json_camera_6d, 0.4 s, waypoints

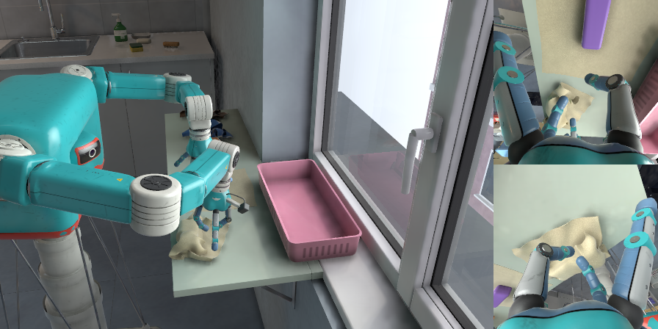R -96 168 1183, -17 89 43, -97 -7 -23, 8, tips 0 -12 119, 93 0 111, 0 10 118, -94 0 110. L -133 32 1350, 0 89 46, 51 -40 76, 40, tips 0 27 123, 96 0 109, 0 -27 123, -96 0 108. Base. Camera 768, -1 -88 -47
{"right": {"position": [-0.096, 0.168, 1.183], "rotation": [0.174, 0.458, -0.872, -0.970, -0.075, -0.232], "gripper": 0.008, "thumb": [0.000, -0.012, 0.119], "index": [0.093, 0.000, 0.111], "middle": [0.000, 0.010, 0.118], "ring": [-0.094, 0.000, 0.110]}, "left": {"position": [-0.133, 0.032, 1.350], "rotation": [-0.862, -0.232, 0.451, 0.508, -0.401, 0.763], "gripper": 0.040, "thumb": [0.000, 0.027, 0.123], "index": [0.096, 0.000, 0.109], "middle": [0.000, -0.027, 0.123], "ring": [-0.096, 0.000, 0.108]}, "base": [0.000, 0.000, 0.000]}

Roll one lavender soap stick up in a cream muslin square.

{"right": {"position": [-0.092, 0.189, 1.195], "rotation": [0.173, 0.457, -0.872, -0.963, -0.109, -0.248], "gripper": 0.012, "thumb": [0.000, -0.015, 0.122], "index": [0.096, 0.000, 0.109], "middle": [0.000, 0.013, 0.121], "ring": [-0.096, 0.000, 0.108]}, "left": {"position": [-0.133, 0.032, 1.350], "rotation": [-0.862, -0.232, 0.451, 0.508, -0.401, 0.763], "gripper": 0.040, "thumb": [0.000, 0.027, 0.123], "index": [0.096, 0.000, 0.109], "middle": [0.000, -0.027, 0.123], "ring": [-0.096, 0.000, 0.109]}, "base": [0.000, 0.000, 0.000]}
